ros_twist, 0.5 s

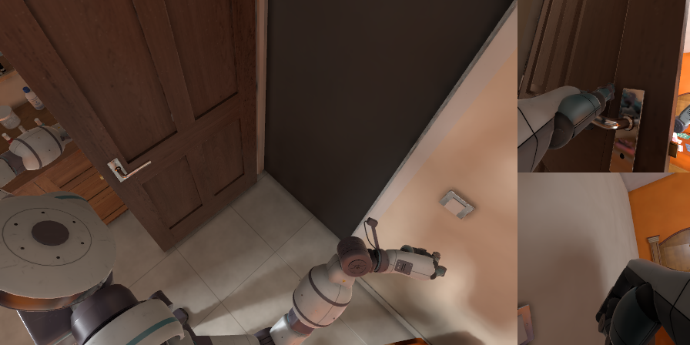R 789 -544 1214, 78 -28 -56, 2 -88 47, 0, tips 30 54 100, 26 60 154, 8 55 93. L 322 541 976, -8 -87 -50, -76 37 -53, 0, tips 83 -118 99, 33 -100 129, 7 -105 138. Camera 229 -407 2215, 33 36 -87, 73 -68 0

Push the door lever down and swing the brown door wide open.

right_twist: {linear: {x: 0.000, y: 0.001, z: 0.000}, angular: {x: 0.00, y: 0.00, z: 0.00}}
right_gripper: {position: 0.000}
right_thumb: {thumb_x: 0.000, thumb_y: 0.000, thumb_z: 0.000}
right_index: {index_x: 0.000, index_y: 0.000, index_z: 0.000}
right_middle: {middle_x: 0.000, middle_y: 0.000, middle_z: 0.000}
left_twist: {linear: {x: 0.001, y: -0.008, z: 0.039}, angular: {x: -0.01, y: 0.00, z: 0.04}}
left_gripper: {position: 0.000}
left_thumb: {thumb_x: 0.000, thumb_y: 0.000, thumb_z: 0.000}
left_index: {index_x: 0.000, index_y: 0.000, index_z: 0.000}
left_middle: {middle_x: 0.000, middle_y: 0.000, middle_z: 0.000}
